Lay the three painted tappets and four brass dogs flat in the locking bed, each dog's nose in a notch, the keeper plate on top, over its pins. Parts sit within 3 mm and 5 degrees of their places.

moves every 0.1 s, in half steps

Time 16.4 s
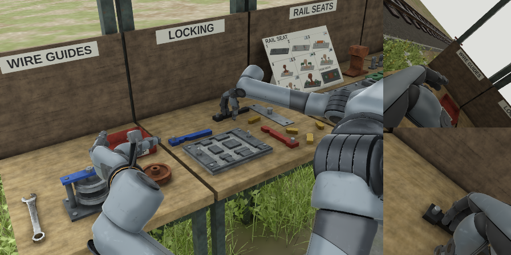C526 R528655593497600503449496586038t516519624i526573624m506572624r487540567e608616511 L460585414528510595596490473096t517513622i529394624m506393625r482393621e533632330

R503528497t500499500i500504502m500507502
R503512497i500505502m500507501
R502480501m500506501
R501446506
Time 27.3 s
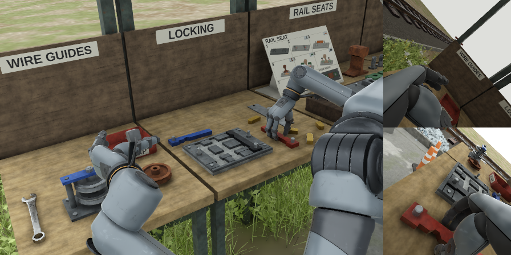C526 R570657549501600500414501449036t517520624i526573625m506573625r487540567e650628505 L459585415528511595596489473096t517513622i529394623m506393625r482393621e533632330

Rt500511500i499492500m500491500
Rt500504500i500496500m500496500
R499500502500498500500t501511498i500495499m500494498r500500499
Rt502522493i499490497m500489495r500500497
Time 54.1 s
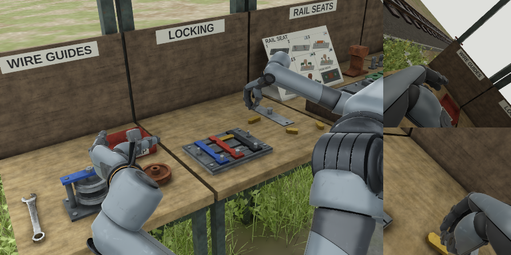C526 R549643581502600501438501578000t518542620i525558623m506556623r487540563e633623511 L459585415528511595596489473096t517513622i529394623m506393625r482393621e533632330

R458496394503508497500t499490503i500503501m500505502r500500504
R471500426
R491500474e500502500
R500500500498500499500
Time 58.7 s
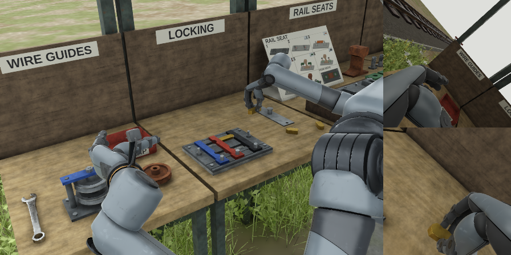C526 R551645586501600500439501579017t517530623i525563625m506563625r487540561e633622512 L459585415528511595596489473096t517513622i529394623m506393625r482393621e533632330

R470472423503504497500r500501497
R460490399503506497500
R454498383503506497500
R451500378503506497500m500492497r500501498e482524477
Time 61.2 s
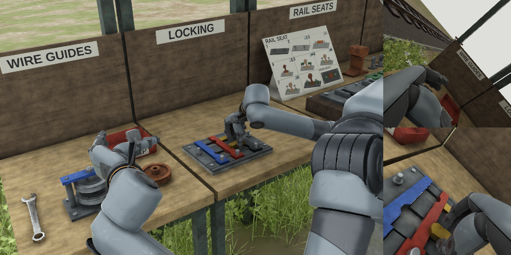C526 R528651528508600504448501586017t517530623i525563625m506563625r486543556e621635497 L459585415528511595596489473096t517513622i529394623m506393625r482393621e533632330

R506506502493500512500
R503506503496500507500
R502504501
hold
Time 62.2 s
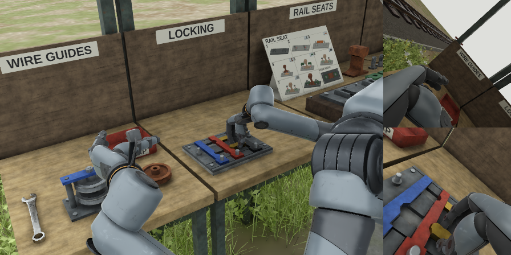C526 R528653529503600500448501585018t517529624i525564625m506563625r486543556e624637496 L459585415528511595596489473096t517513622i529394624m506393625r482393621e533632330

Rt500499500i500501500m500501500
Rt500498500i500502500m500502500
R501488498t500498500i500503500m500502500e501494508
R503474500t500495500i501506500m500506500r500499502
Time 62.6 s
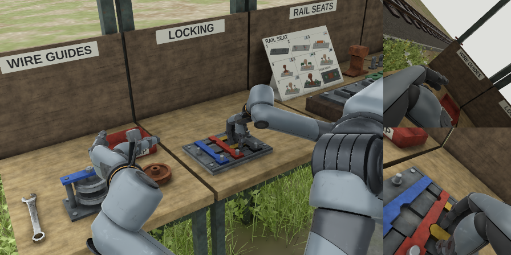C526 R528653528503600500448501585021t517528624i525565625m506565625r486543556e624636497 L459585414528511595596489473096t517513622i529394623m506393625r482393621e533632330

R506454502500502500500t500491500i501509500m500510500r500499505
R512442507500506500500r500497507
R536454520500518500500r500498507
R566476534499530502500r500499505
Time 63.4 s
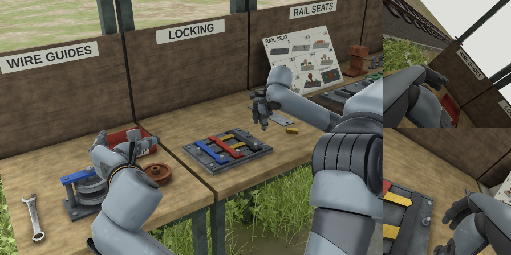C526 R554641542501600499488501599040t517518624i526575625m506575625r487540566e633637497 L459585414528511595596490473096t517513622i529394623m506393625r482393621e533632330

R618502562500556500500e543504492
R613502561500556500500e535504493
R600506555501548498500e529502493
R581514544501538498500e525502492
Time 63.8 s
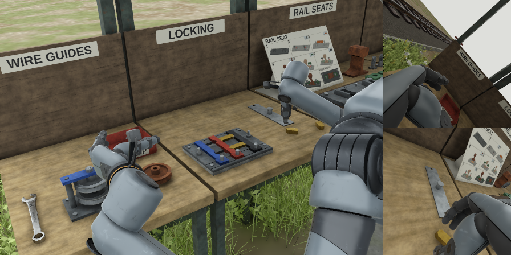C526 R578641554500600499527501596040t517518624i526575625m506575625r487540566e641638495 L459585415528511595596489473096t517513622i529394624m506393625r482393621e533632330

R551534527501526498500e522506487
R524550512501512498500e520508483
R507544504
R500528500
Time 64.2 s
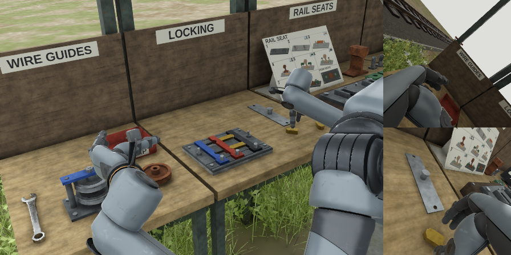C526 R585650558500600500538500593040t517518624i526575625m506575625r487540566e645639492 L459585415528511595596489473096t517513622i529394624m506393625r482393621e533632330

R498514499
hold
R500500500
hold
R500502500t500503500i500497500m500496500
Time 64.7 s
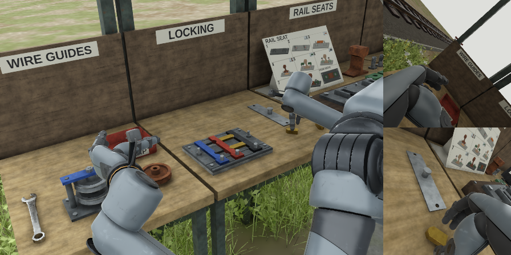C526 R585651558500600500538500593040t517518624i526575625m506575625r487540566e646640491 L459585414528511595596489473096t517513622i529394624m506393625r482393621e533632330

R499510504500498500500i500498500m500497499
R498520506498496499500t500509499i500496500m500495499r500500498
R498526506498496499500t500501500i500499500m500499500r500500501
R500526503t500506499i500496499m500496499r500500499
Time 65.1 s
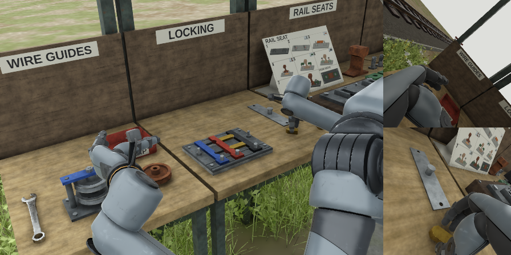C526 R584656559501600499536500593031t517524623i526571625m506571625r487540566e646640490 L459585414528511595596489473096t517513622i529394623m506393625r482393621e533632330

R500516500t500498500i500500499m500501500r500500501
Ri500501500
Ri500502501
hold
Rt500502500i500498500m500498500
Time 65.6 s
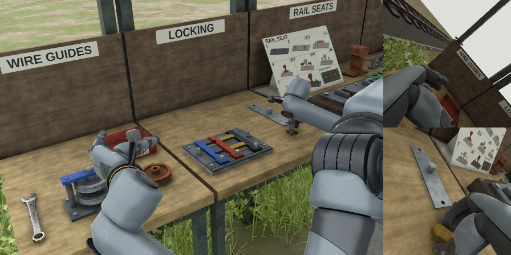C526 R584657559501600499536500593033t517522623i526572625m506572624r487540566e647640490 L459585414528511595596489473096t517513622i529394623m506393625r482393621e533632330

R500498500500498500500t500508500i499493499m500492500
Rt500510500i499494499m500490500
Rt500503500i500495500m500495500
Rt500502500i500497500m500501500
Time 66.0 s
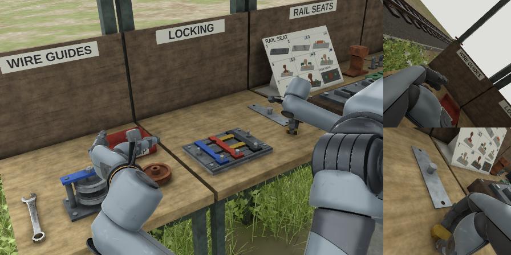C526 R584657559501600499535500594020t517529623i525566624m506565625r487540566e647640490 L459585414528511595596489473096t517513622i529394624m506393625r482393621e533632330

Rt500497500i500499501
Rt500505499i500500499m500496499
Rt501511497i500497499m500493498r500500497
R500498500t501516496i500494498m500491497
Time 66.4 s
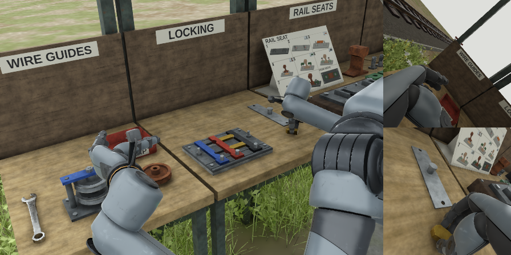C526 R584657559501600499535500594018t517530623i525565624m506564624r487540565e647640490 L459585415528511595596489473096t517513622i529394623m506393625r482393621e533632330

R500488500r500500497
R500472500i499493498m500492497r500500497
R498446499r500500497
R490428494500496500500r500500497
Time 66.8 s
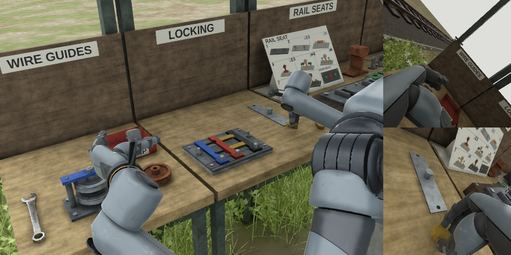C526 R584649559501600499535500594017t517531623i525565624m506564624r487540561e645639492 L459585415528511595596489473096t517513622i529394624m506393625r482393621e533632330

R467438480500488497500r500500497e474486528
R440462466500478497500e469488524
R413484451498468496500r500501497
R394494440499462494500
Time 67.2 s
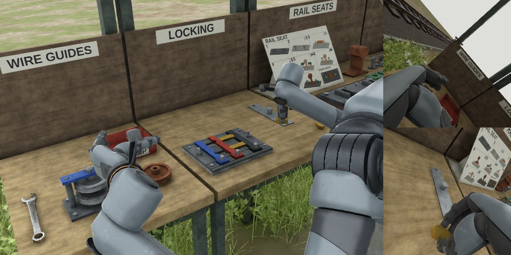C526 R569642551504600499516500599017t517531623i525565624m506564624r487541558e638637496 L459585415528511595596489473096t517513622i529394624m506393625r482393621e533632330

R383498434499458494500
R382500432499456494500r500501499
R383500434499458494500e440486510
R383500434501458496500e435482509
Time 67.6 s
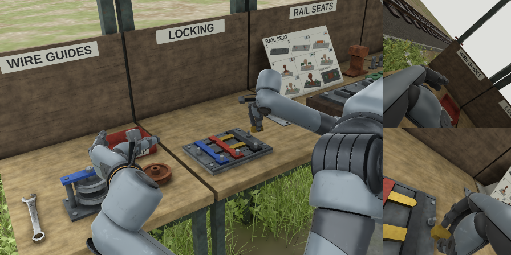C526 R547642538508600501489500599017t517531623i525565624m506564624r487542557e625635498 L459585414528511595596489473096t517513622i529394623m506393625r482393621e533632330

R382500432501456496500e432482503
R385500432501458496500e430482499
R394498437501462496500e434480497
R409502447501466498500e446480496
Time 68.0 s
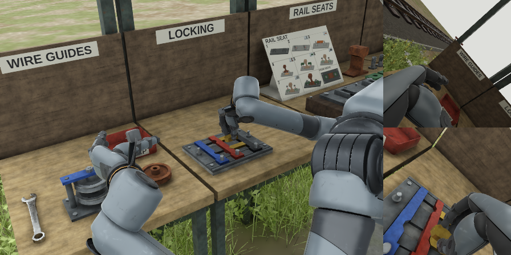C526 R520642523512599506456500590017t517531623i525565624m506564624r487542557e610631498 L459585414528511595596489473096t517513622i529394624m506393625r482393621e533632330

R439514464500476500500
R469524482500488500500
R490526494
R497520500499498502500
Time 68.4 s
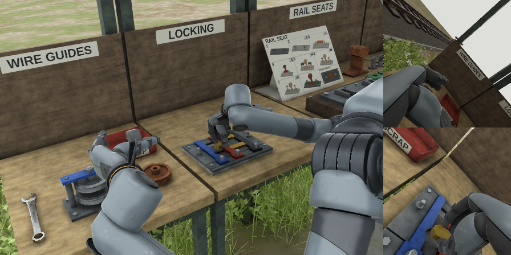C526 R514646519512599507449500586017t517531623i525565624m506564624r487542557e605630497 L459585414528511595596489473096t517513622i529394623m506393625r482393621e533632330

R500510500
hold
R502500501
R502500501
hold
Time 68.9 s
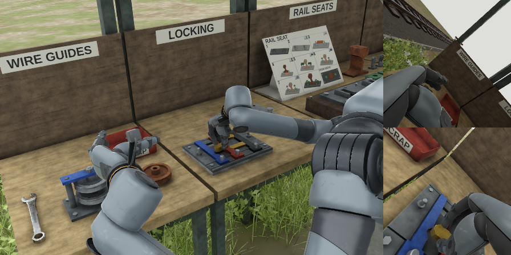C526 R513648519512599507448500586017t517531623i525565624m506564624r487542557e606630497 L459585415528511595596489473096t517513622i529394623m506393625r482393621e533632330

R500500503500496497500
R499502504498490496500
R500506503
R502510501498498499500
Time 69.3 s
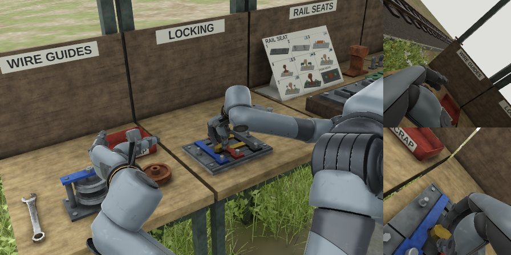C526 R514649520513599506445502583017t517531623i525565624m506564624r487542557e606630498 L459585415528511595596489473096t517513622i529394624m506393625r482393621e533632330

R500510500
R498508499
R498506499
R497504497
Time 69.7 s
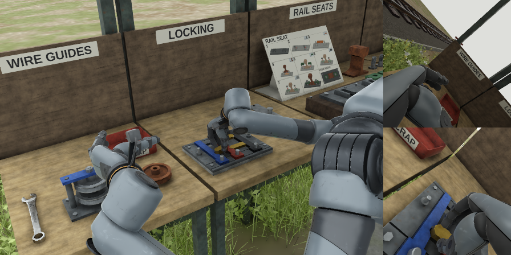C526 R513650520514599506445503583017t517531623i525565624m506564624r487542557e607631497 L459585414528511595596489473096t517513622i529394624m506393625r482393621e533632330

R498502499498500506500
R502504501494500510500
R507506504490500515500
R507508504492500516500
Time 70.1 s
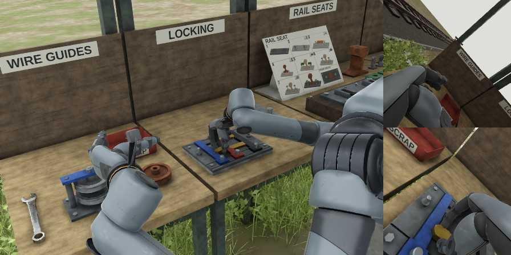C526 R513652520505600501444502583017t517531623i525565624m506564624r487542557e610633496 L459585414528511595596489473096t517513622i529394623m506393625r482393621e533632330

R505508504494500510500
R503506503
R502504501i500495499m500492497r500501500
hold
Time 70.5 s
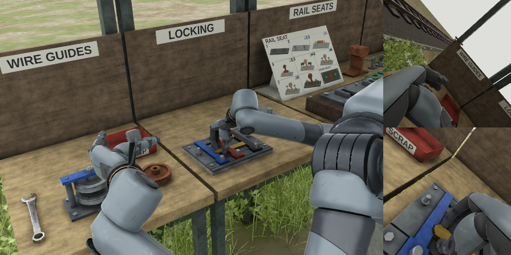C526 R514653520502600499444502583017t517530623i525565624m506564624r486542557e612634496 L459585414528511595596489473096t517513622i529394623m506393625r482393621e533632330

hold
hold
Rt501507498i500497499m500496498
Rt500499500i500499500m500499500
R500500500500498500500i500501500m500501500
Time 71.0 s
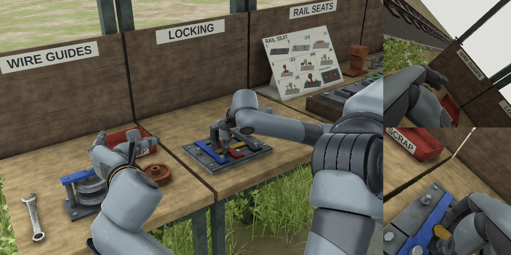C526 R514653520502600499444502583019t517529623i525565624m506564625r486543557e612634496 L459585414528511595596489473096t517513622i529394623m506393625r482393621e533632330

R500498500t500499500i500502500m500502500
R501486498t500499500i500503500m500503500
R503472500t500498500i500503500m500503500
R506454502500504500500t500491500i501509500m500509500r500498504
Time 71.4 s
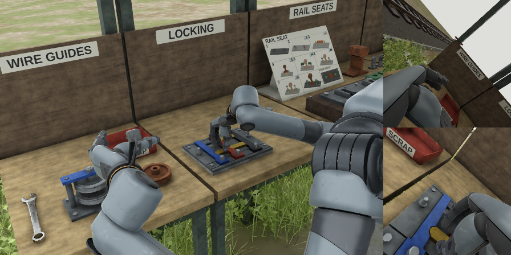C526 R514649520502600499444502583024t517527623i525568624m506567624r486543557e612634496 L459585415528511595596489473096t517513622i529394623m506393625r482393621e533632330

R515440507500510500500t500491500i501507500r500499505
R540452521500526500500r500499505
R570476535500542500500r500499506e523506504
R598494548500558500500m500501500e537514500
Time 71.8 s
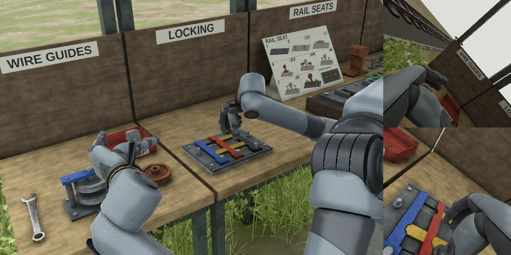C526 R525641525501600499465501594039t517519623i526575624m506574624r487541564e613633497 L459585414528510595596489473096t517513622i529394623m506393625r482393621e533632330

R608500554500568500500r500499504e539518494
R591502544500558500500
R562500531501540498500e511514483
R551498527501532498500e477534434
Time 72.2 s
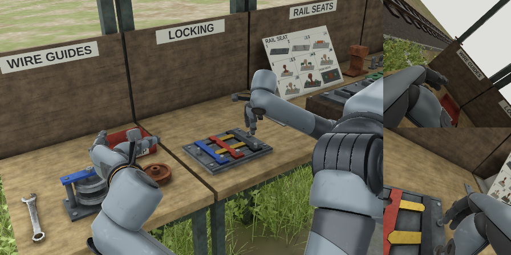C526 R542640534500600499502501600039t517519623i526575624m506575624r487540566e619637495 L459585415528511595596490473096t517513622i529394623m506393625r482393621e533632330

R551500527501532498500e463538417
R556504526500534497500e465526426
R580502541501550498500e462518430
R610504555501568498500e456508432
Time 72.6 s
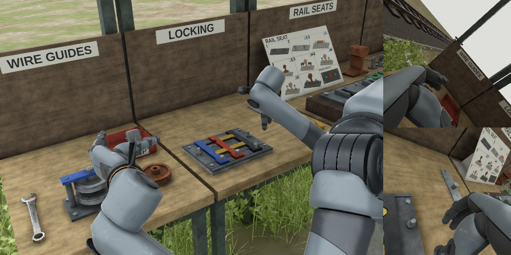C526 R557640541499600499534501594040t517519623i526575624m506575624r487540566e611643478 L459585414528511595596489473096t517513622i529394624m506393625r482393621e533632330

R623504559501574498500e456498453
R626504558501576498500e458490478
R625502560501576498500e459482499
R623502559500576497500e462474518
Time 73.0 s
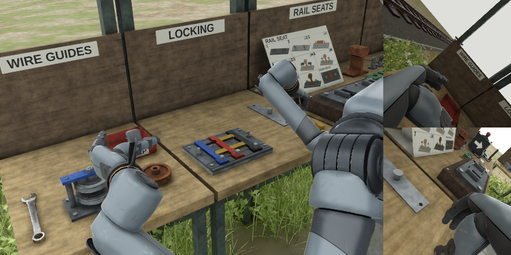C526 R584641554499600499579502562040t517519623i526575624m506575624r487540566e601641472 L459585414528511595596489473096t517513622i529394623m506393625r482393621e533632330

R623502559500576497500e465468536
R620502559503576497500e472466549
R607506553503568497500e481466554
R588512545501554498500e495472550
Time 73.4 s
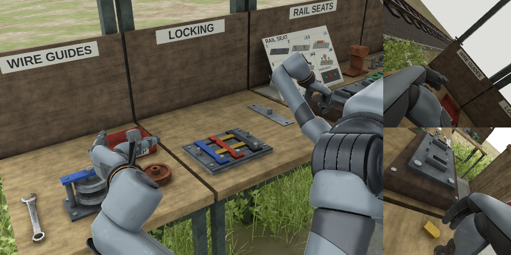C526 R606641564499600499598501519040t517519623i526575624m506575624r487540566e595634482 L459585415528511595596489473096t517513622i529394624m506393625r482393621e533632330

R555530528501534498500e511492530
R527546515501516498500e526512509
R510544506501506498500e525516498
R503528503e517512496
